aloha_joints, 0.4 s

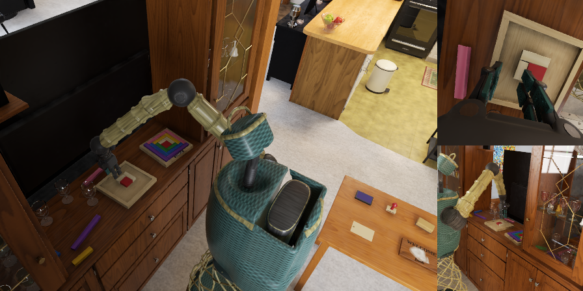R joints 135 -11 28 89 -25 -54 133, 748 84 985, 0 -17 -98, -100 -2 1, 42. Torso joints 626. Base. Camera -209 801 2307, 32 -64 -70, -85 -52 8
[2.363, -0.199, 0.483, 1.556, -0.442, -0.947, 2.330, 0.37, 0.626, 0.000, 0.000, 0.000]

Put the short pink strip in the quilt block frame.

[2.203, -0.162, 0.513, 1.284, -0.426, -1.013, 2.186, 0.37, 0.626, 0.000, 0.000, 0.000]
